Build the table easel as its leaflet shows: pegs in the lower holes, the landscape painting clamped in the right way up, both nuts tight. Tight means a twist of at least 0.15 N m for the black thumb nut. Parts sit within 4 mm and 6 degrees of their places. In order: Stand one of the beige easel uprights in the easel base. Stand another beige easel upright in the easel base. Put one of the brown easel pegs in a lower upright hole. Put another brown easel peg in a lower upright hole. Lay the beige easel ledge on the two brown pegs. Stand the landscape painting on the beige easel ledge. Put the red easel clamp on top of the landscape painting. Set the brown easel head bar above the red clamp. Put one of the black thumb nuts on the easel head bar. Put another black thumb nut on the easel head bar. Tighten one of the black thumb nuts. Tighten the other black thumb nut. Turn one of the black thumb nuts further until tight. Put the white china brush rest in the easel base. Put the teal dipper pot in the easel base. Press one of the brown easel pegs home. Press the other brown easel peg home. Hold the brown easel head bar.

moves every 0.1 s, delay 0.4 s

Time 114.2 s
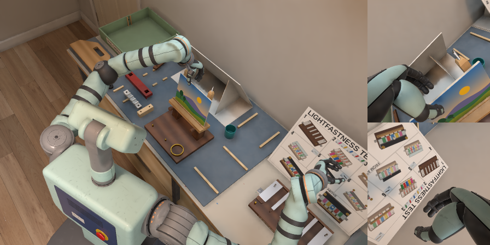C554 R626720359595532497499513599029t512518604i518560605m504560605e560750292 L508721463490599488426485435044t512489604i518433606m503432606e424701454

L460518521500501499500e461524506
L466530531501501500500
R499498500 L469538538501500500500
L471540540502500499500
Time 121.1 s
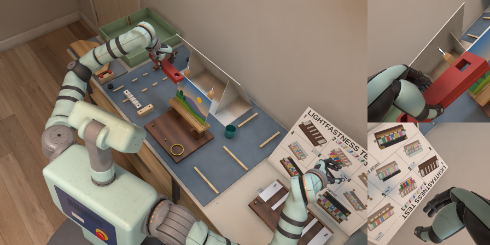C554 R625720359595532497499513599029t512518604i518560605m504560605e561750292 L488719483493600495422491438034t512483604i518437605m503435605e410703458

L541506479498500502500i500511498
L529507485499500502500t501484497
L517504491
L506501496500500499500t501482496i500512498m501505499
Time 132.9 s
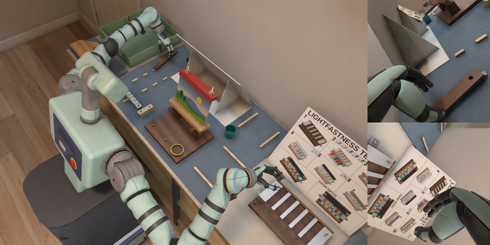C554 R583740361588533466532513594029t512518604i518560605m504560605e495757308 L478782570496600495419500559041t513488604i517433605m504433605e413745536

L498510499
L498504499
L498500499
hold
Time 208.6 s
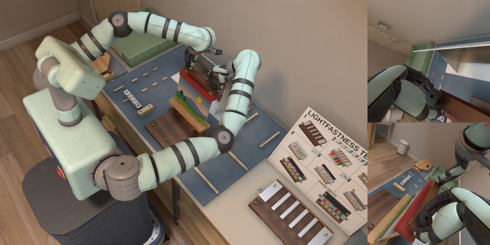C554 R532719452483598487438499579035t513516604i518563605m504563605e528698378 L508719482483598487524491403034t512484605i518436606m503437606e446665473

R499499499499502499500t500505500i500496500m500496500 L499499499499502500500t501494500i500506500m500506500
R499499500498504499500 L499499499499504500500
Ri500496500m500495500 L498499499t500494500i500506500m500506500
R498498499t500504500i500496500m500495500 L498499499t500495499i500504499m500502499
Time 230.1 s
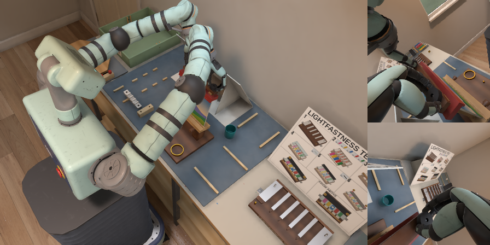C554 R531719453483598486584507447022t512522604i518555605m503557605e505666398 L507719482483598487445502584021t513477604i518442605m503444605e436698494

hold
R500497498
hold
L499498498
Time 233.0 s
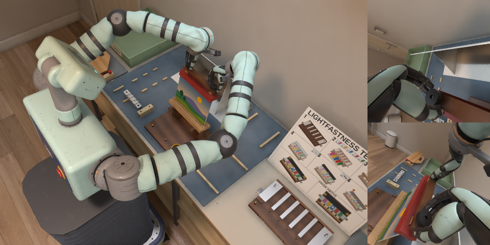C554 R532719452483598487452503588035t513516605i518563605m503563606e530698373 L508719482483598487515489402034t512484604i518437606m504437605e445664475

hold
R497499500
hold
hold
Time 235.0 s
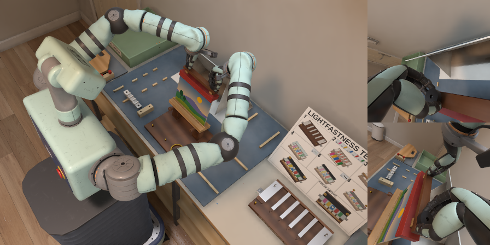C554 R531719452483598486478510597021t512523604i518556605m503557605e531697369 L508719482483598487483484403020t513477604i519445605m503443605e440667482

R499498499496526496500t503514496i499493498 L498499500494531496500t498485495i499512496m500505498
R500499499496526496500 L498498499494531496500t498487496i500511497
R500499499496526496500t504515496m500493498 L498499499494530496500t497487496m500504498
R500498499496524496500t504517495i499491497 L498499500495527496500t497488497i499511497m501504499
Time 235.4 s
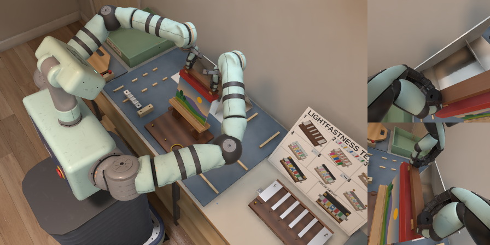C554 R531719453483598486514517598022t511522604i518556605m504557605e532692365 L508719482483598487445479419020t515478604i518444605m503444605e431674494

R500498499496520497500t505518495i499490497 L498498500496523497500t496487496
R500498499498512498500m500492497 L499499500497514498500t496485495i499513496m501505498
L499499499i500514496
Lt495485495
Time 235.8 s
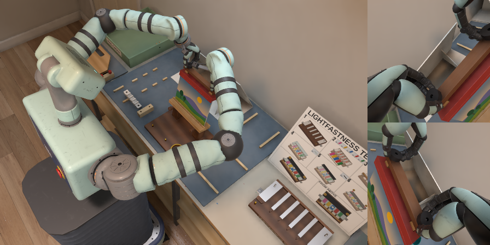C554 R531719453483598486550520584022t511522604i518556605m504557605e531685365 L508719482483598487414479453021t515478604i518443606m503444605e425683500

Lt495483495i499515496m500506498
Rt507518495m499493498 L498498499500501500500t495482494i499516495
L498499499499506500500t494482494
L499499500498511499500t494484495i500515495
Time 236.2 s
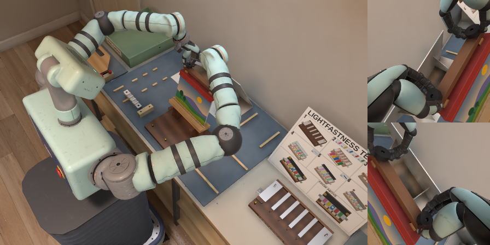C554 R531719453483598486559521578021t511522604i518555605m504557605e531683366 L508719482483598487409479464021t516477604i518443606m504444605e424685502

L499499500497515498500
L498498499496517498500t493485495i499514496
Rt506517495i499492498 L498499499496518498500
L499499499497518498500t492486495i499513496m501505498
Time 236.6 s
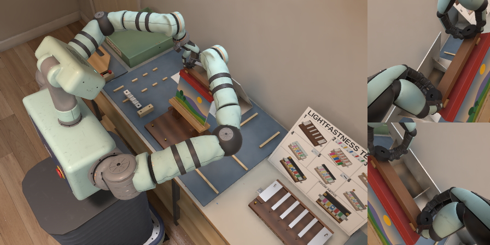C554 R531719453483598486559521578021t512522604i518555605m503557605e531683366 L508719482483598487406480473020t516477604i518443606m503444605e423687502

L498499499497516498500
L498499499497513499500
Rt506516496m500494498 L499499499498508500500t491486495
L499499499499504500500t491485495i500515496m501506498
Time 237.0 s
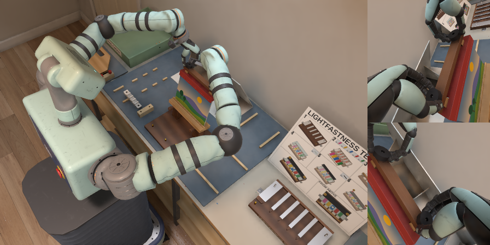C554 R531719453483598486559521578021t512522604i518555605m503557605e531683366 L508719482483598487401483499021t516477604i517443606m503444605e423692503

Rt506515496i499493498m501495498 Lt491484495
Lt491484494i500515495
R500498499499501500500
R500498499499506499500 Lt491485495i499514496
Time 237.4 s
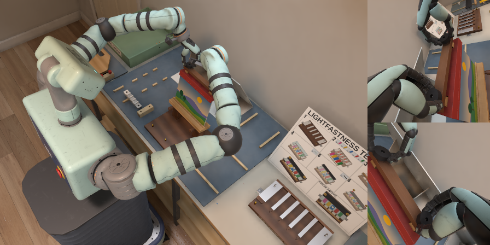C554 R531719453483598486559521578021t513522605i519556605m503557605e531683366 L508719482483598487402485511021t516477604i518443606m503444605e423694503

R500498499498511499500
R500498499497515498500
R500498499497517497500
R500498498497518497500
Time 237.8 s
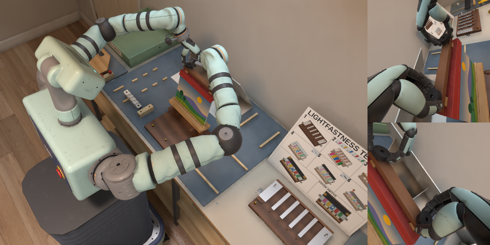C554 R531719453483598486562521576022t514522605i519556605m504557605e530682367 L508719482483598487402485512021t516477604i518443606m503444605e423694503

R500498498497518497500
R500498498497516497500
R501498498497514498500t506516496i498492498m499493498 Lt491486496i500514496
R501498498498509499500
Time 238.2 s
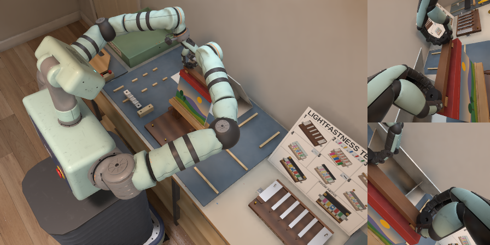C554 R531719453483598487581522555022t513522605i519555605m504557605e528677370 L508719482483598487402485512021t516477604i517443606m503444605e423694503

Lt491487496m501505498
Li500513496
Rt507515496i499495498m501494498 Lt492488496i500512497
Rt507513496i499496498
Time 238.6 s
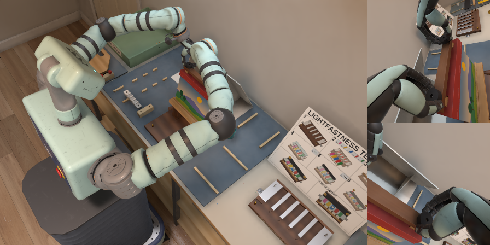C554 R531719453483598486589521541021t512522605i519554605m503557605e525673374 L508719482483598487402485512021t516477604i518443606m503444605e423694503

Rt507512497 L499499499499504500500t492489496i499511497
Ri498496499 L499499499498509499500
Rt507517495i498493498m500493498 L499499499498512499500
Rt507519494i498492498 L499499499498513499500t494486496i499513496
L498499498498512499500t497487496i499514496
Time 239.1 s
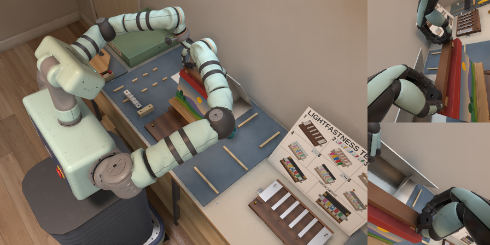C554 R531719453483598486589521540022t513522605i519555605m504557605e525673374 L508719482483598487402485516021t516478604i518443606m504444605e423694503

L498499497498511499500t498486496i499515496
Rt507518495i499493498 Lt498487496
hold
Rt507517495i499494498
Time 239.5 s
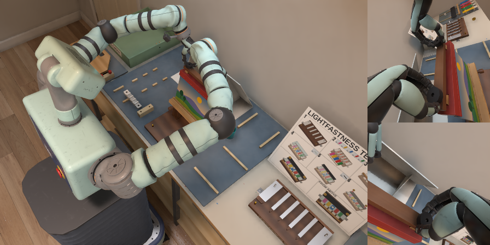C554 R531719453483598486589521540022t513522605i518554605m504557606e525673374 L508719482483598487406488531020t510476604i518442606m504445605e425696502

Rt507516495i499495498m500494498
R500498498500501500500t507515496
R500498499499504499500 Lt498488496m500503499
R501498499498508499500t507517495
R501498498498511499500t508518495i499494499
R500498498498512498500t508519494i499494498
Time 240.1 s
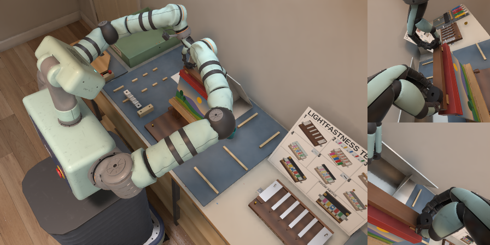C554 R531719453483598486589521540022t513521605i518554604m504557606e525673374 L508719482483598487407489536020t511476604i517442606m504445605e425697502

R500498498498512498500
R500498498498510498500t509518494
R500498498499506499500t510518495i498495499
Rm500493497
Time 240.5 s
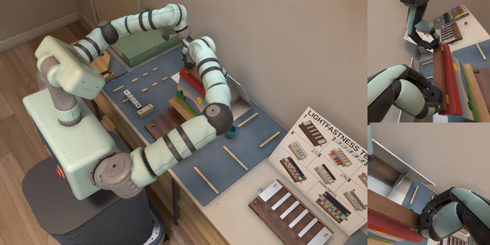C554 R531719453483598486595520524022t512521605i519554605m504557606e523670377 L508719482483598487407489536020t511476604i517442606m503445605e425697502

R501498498t510519494i498494498m500492497
hold
Rt508514497i499496499m500495499 L499499498t499491498i500512497m500502500
Rt503505500i500499500m500498500 Lt500497499i500504499m500501500
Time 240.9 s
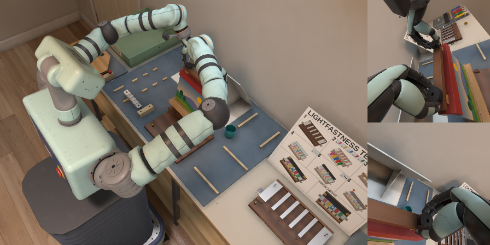C554 R531719453483598486597519518022t511521605i518554605m504557605e521669379 L508719482483598487407489536020t511476604i517442606m503445605e425697502

R500497498t500499500i500501500m500501500 L499498498t500501500i500499500m500499500
Rt500499500i500502500m500501500 Lt499501500i500499500
Rt501499499i500502500m500502499 Lt499502500i500499500m500498500
Rt501499500i500502500m500503500 Lt499502500i500498500m500497500
R499497499t501496499i500506500m500506500 L499498498t500506500i500494500m500493500
R500493500t501494500i499509500m500507500 L500493499t501509500i500493499m500490500
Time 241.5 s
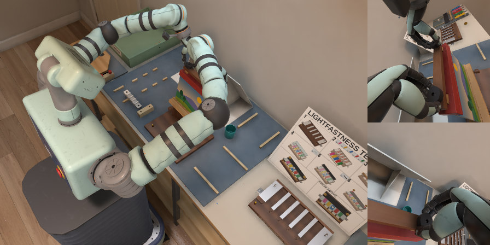C554 R531719453483598486597519517025t511518605i519555605m504558606e521669379 L508719482483598487408489536023t512478604i517440606m503444605e425697502

R502487500t501496500m500505500 L501486501t501507500i500495499m500493500
R506480497500499500500 L500481507500499500500i500498499
R511477490501497500500 L497480515501496500500
R522483474502493499500e516504471 L488492530503491499500
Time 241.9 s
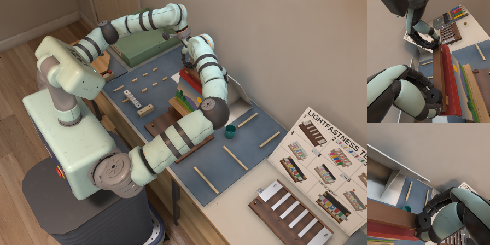C554 R531718453483598486597519517035t512515604i518561605m504564606e521668379 L508718482483598487408489537035t511484604i518435606m503437605e426696502

R532492459503489499500 L479508541505486499500t501501501
R537498451503487499500 L470524535506484499500e462517518
R538499449503486498500 L464535523506483499500e453522518
R537498449503486498500 L460541515506483499500i500501500e451523514
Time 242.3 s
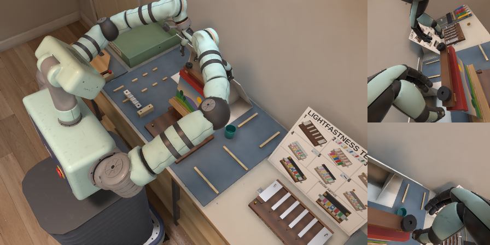C554 R537710448485598487596518523040t512513605i518565605m504566605e524667373 L506712491484598487405489530041t512487604i518433605m503434605e423692503

R536498450502487499500 L458545512506483499500e452521509
R533499455502488499500 L458546510505483499500e452517505
R528499462502490499500 L459547510505484500500
R517499478501494499500 L459548510505484500500
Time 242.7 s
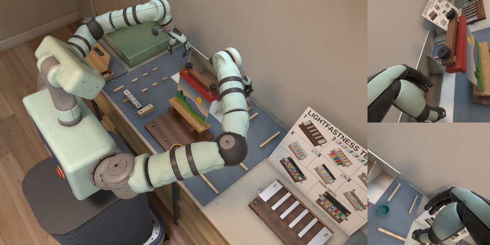C554 R554710426490599489589514543040t512513605i518566605m504566605e532673346 L491727503489599493401489503042t513488605i518433605m503434605e403700511

R505498493 L459547509505483500500
L458546506505483499500
L457543500506484499500
L457539489506484500500
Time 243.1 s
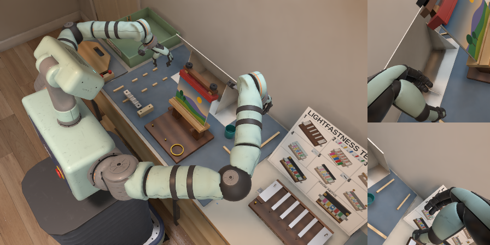C554 R567710410493599491582511556040t512513605i518566605m504566605e532678331 L471751508492600499404492474042t513488605i518434605m503434605e381707512

L457535480506484500500
L461529476505485499500
L467523475504487499500
L477516481503491500500
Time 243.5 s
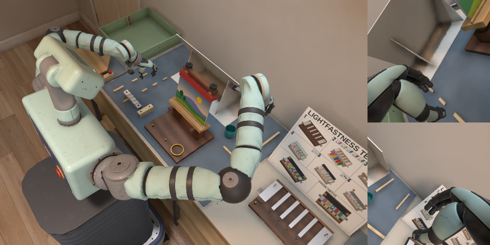C554 R566709411493599491582511556040t512513605i518566605m504566605e531678330 L452770506492600506413496450042t513488605i518434605m503434605e365711509

L486509489502494500500
L493504495
hold
hold
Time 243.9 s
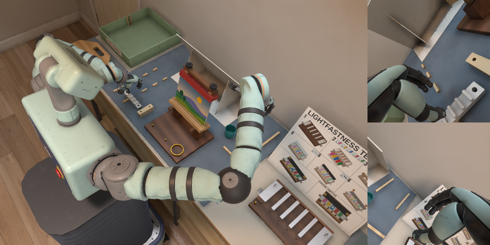C554 R567709411493599491582511556040t512513605i518566605m504566605e532678331 L440779497493599510423501436042t513488605i518434605m503434605e357717505

hold
hold
hold
hold
hold
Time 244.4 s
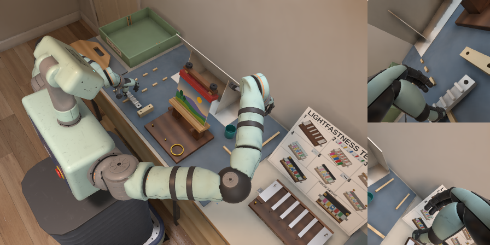C554 R567709411493599491582511556040t512513605i518566605m504566605e532678331 L439780497492599510424501435042t513488605i518434605m503434605e357718504

L500505499
L500512498
L500518498
L500520499
L500516499
L499511499
L499505499
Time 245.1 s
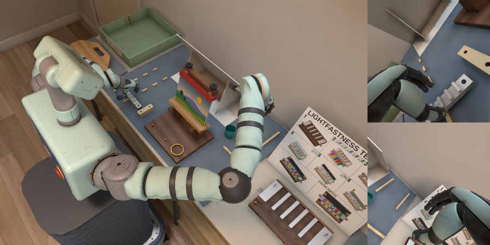C554 R567709411493599491582511556040t512513605i518566605m504566605e532678331 L439786496492599510424501435042t513488605i518434605m503434605e357722503

hold
hold
Lt500497500i500503500m500503500
L500499500t500491500i500508500m500508500
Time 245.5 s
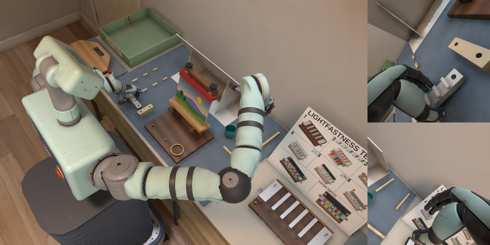C554 R567709411493599491582511556040t512513605i518566605m504566605e532678331 L439791496492599510424501435042t513488605i518434605m503434605e357726502

Lt500488500i500512500m500512500
Lt500496499i500503500m500501500
Lt501482495i500511497m500506498
Lt500496500i500504500m500504500
Lt501490497i500507498m500505499
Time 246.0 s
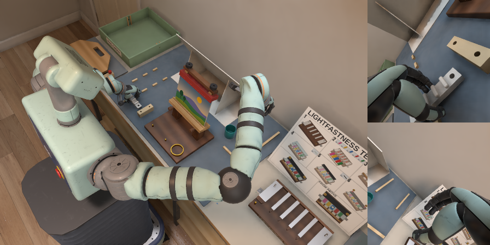C554 R567709411493599491582511556040t512513605i518566605m504566605e532678331 L439792496492599510424501435032t513483605i518439605m503439605e357726502

L499498499t503475490i499517494m501509497
L499493499t505463480i499525488m501513494
L500485499t504466482i499523490m501512495
L504475496t504466483i499524490m500513495
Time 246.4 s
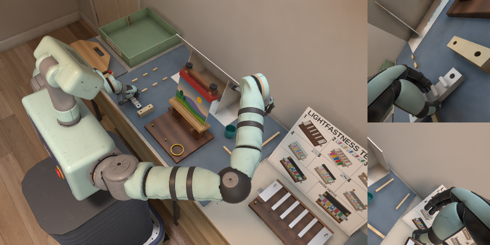C554 R567709411493599491582511556040t512513605i518566605m504566605e532678331 L439792496492599510424501435020t513477604i518444605m503443605e357726502

L509469492t504468484i498523490
L519470481499501499500t504471486i496520492m500512495e523503507
L528477470497501499500t504474489i495516494m500510496e535516505
L530490461497501499500t504478492i496514496m500509497e542531499
